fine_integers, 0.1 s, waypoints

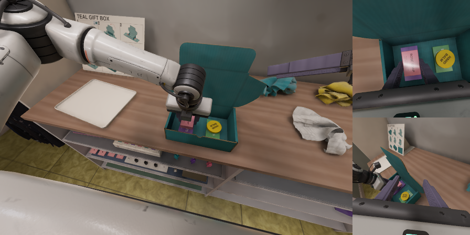R 512 -198 262, 42 73 -54, 62 -67 -42, 74. L 461 31 50, 34 -1 -94, -2 -100 0, 50. Base. Head 11 52. Camera 144 15 462, 61 12 -78, 20 -98 0
51198,-19820,26250,-22080,-5979,-8851,7447,46133,3137,5048,30937,-364,5390,5001,0,0,0,2005,9018

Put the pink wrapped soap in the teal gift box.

51196,-19912,26248,-22068,-5973,-8855,7447,46092,3279,3628,30905,-307,5433,6101,9,-4,-3,2031,8989
